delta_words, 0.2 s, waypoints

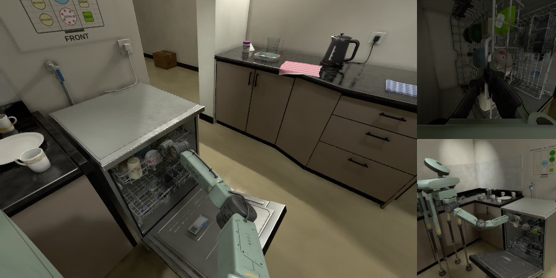R -259 656 726, -57 54 62, 42 84 -34, 5. Base. Head 32 39. Camera 1344, 0 63 78, 100 0 0

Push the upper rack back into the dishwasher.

R left 3 down 2 tipaway 0 close 5 B500500500
